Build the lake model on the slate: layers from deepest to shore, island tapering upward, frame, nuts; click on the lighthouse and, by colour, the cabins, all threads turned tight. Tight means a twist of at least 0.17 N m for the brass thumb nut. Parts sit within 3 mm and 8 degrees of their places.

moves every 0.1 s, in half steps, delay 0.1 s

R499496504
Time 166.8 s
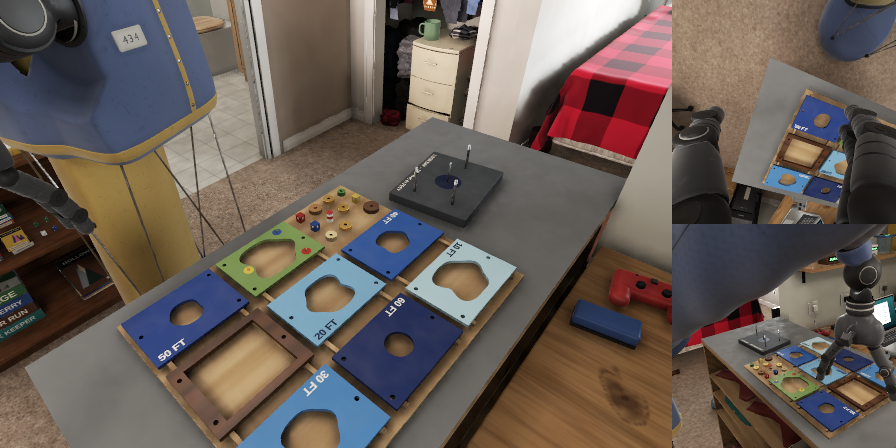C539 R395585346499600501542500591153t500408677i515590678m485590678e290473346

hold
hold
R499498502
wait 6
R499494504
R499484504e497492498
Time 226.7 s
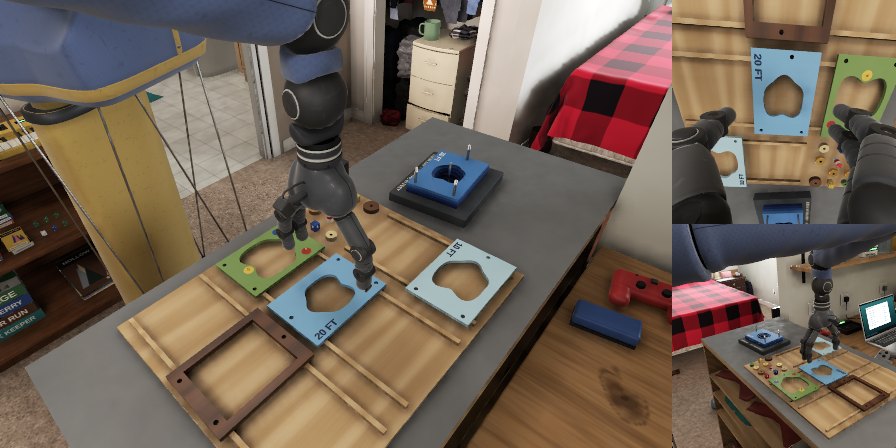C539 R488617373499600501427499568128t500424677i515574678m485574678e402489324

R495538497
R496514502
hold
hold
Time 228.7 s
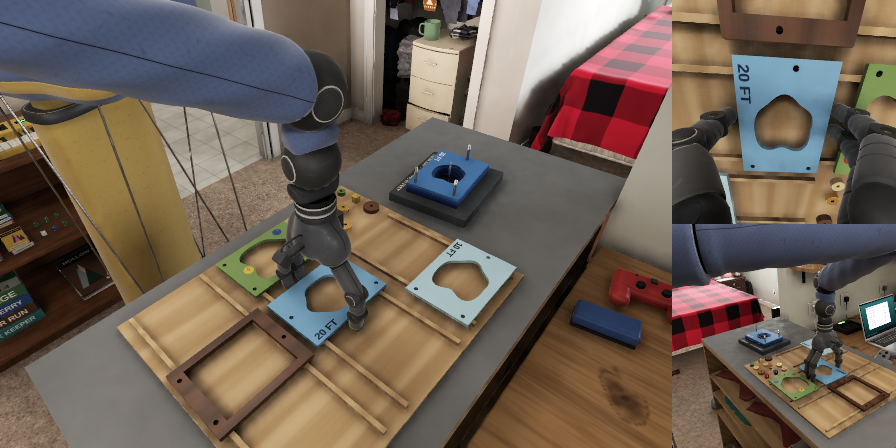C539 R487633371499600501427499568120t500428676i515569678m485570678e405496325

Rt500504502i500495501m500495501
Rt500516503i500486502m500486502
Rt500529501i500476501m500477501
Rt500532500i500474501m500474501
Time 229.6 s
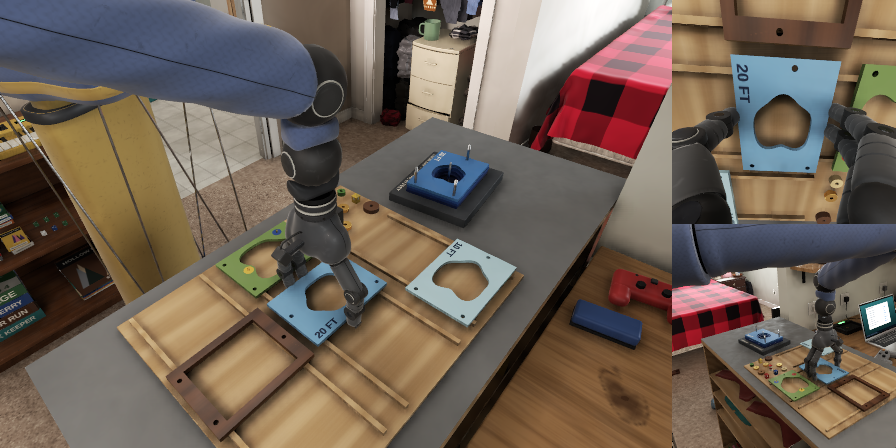C539 R487631371499600501427499568114t500430677i515566678m485566678e404495325

R519412529500526500500e509460508
R534422546500542500500
R547448560502556501500
R553476566502562501500
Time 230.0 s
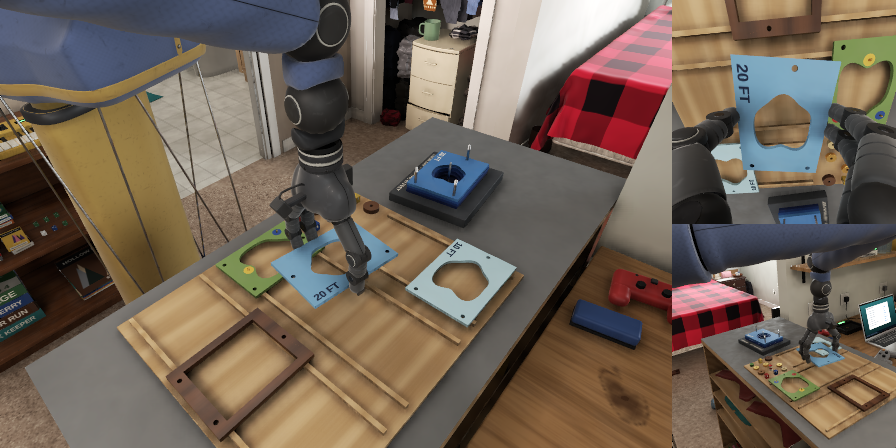C539 R493612379500600501446499584114t500430677i515566678m485566678e409486327

R553494568499564502500
R553496568500566500500e570514536
R553496568500566500500e569492541
R550496569500566500500e570482546
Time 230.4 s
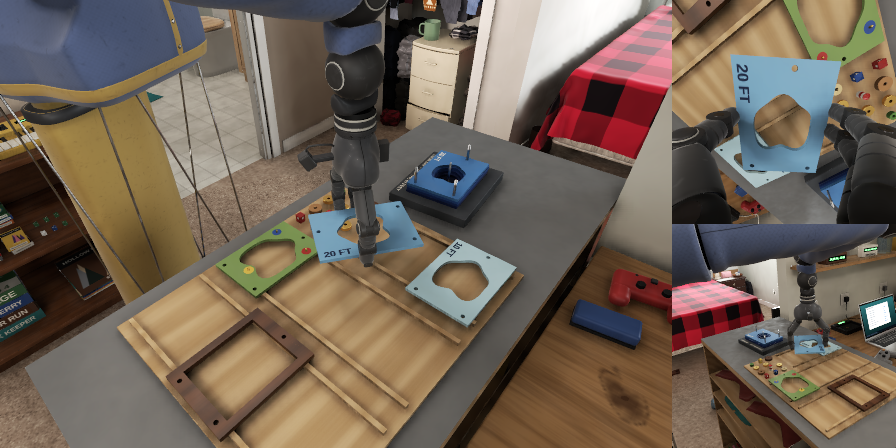C539 R505610393500600501493499600114t500430677i515566678m485566678e424487336

R552496570501564498500e566500546
R552496567501564498500e559518541
R553496568501566498500e560508544
R552498567501564498500e563492553
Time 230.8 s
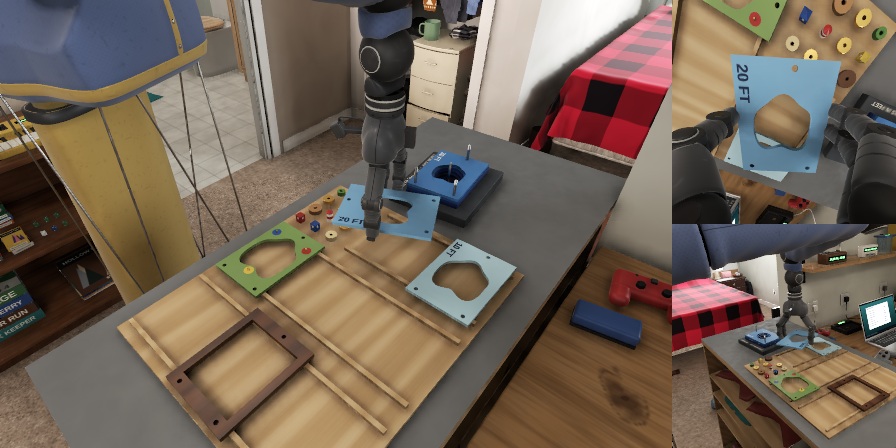C539 R517610407500600501542499591114t500430677i515566678m485566678e439487346

R552498567500564500500e558502550
R552496567500566500500e555522548
R552496567501566498500e556508556
R552496567501564498500e554492559
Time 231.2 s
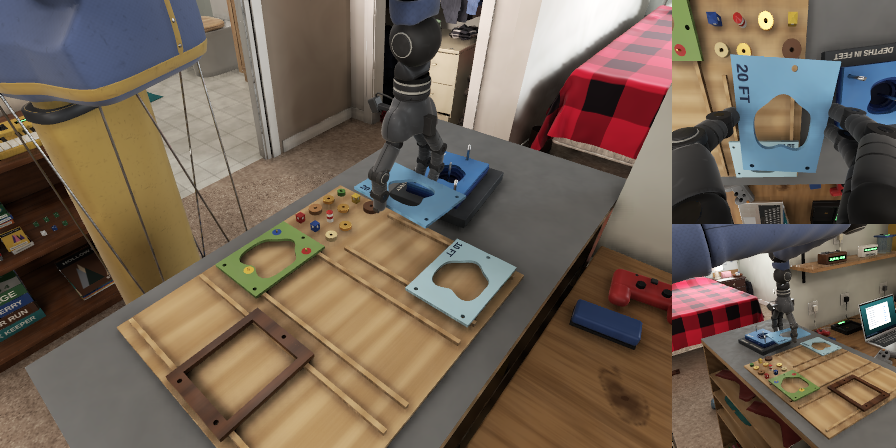C539 R528610420500600501577500564114t500430677i515566678m485566678e449487355

R553496568501566498500e555504562
R553496568500566500500e551516560
R552498567500566500500e552504567
R553498568501566498500e549502568
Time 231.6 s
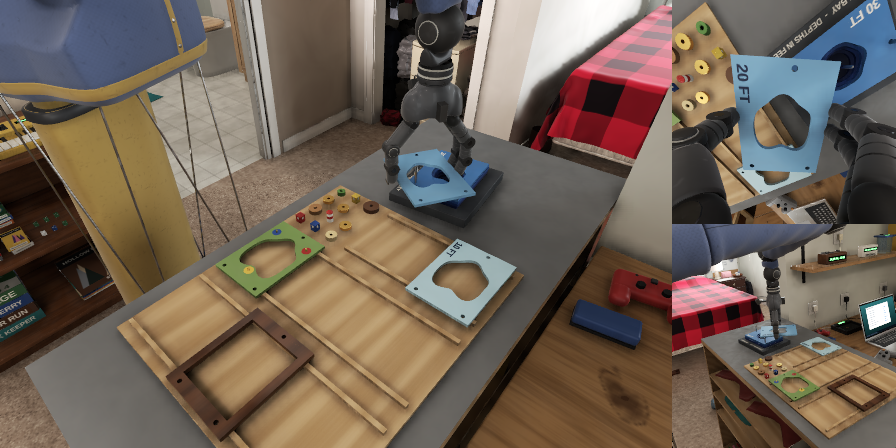C539 R541610436500600500599500513114t500430677i515566678m485566678e464487373

R553496568499564497500
R552496567498564499500
R548502565500562500500
R544506557501556498500e536536562
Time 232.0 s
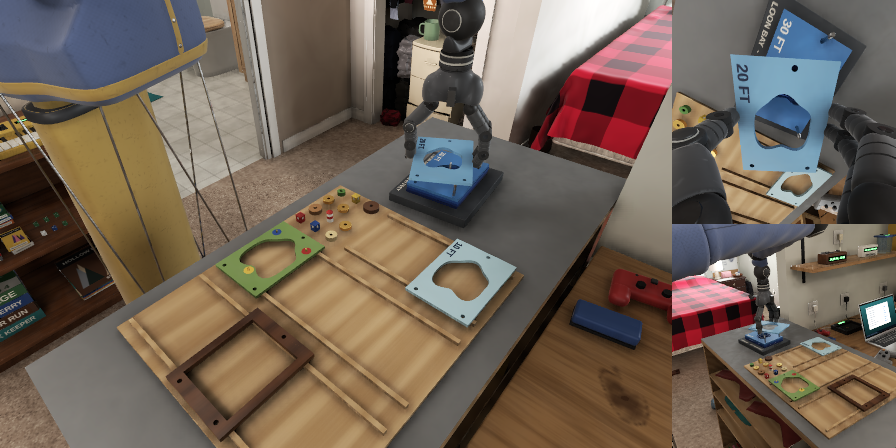C539 R552610449500600500595500469114t500430677i515566678m485566678e472490384

R529514540499538497500e523532541
R515514522499520497500e511550517
R503510509500508500500e506548506
hold
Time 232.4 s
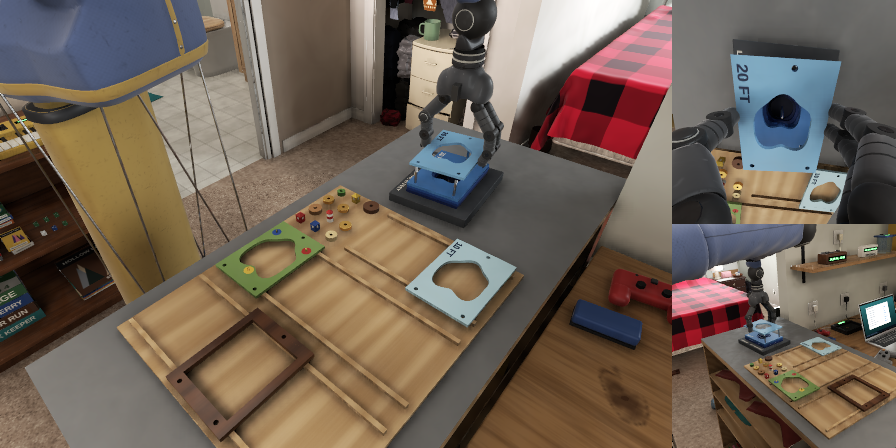C539 R559613458501600500581499441114t500430677i515566678m485566678e477500392

hold
hold
hold
hold
